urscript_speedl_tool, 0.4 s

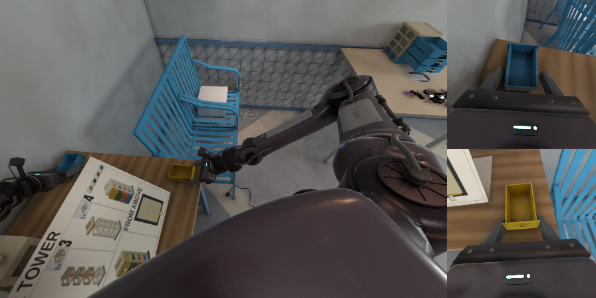R -127 628 303, -76 64 7, 9 0 100, 67. L -654 625 321, -1 64 77, 100 0 2, 78. Base. Camera 651, 0 83 56, 100 0 0

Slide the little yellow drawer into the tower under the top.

speedl(in_tool([0.000, 0.000, 0.000, 0.00, 0.00, 0.00]), a=5) # right
rq_move(123) # right
speedl(in_tool([-0.001, -0.001, 0.000, 0.00, 0.00, 0.00]), a=5) # left
rq_move(175) # left
set_base([0.000, 0.000, 0.000])
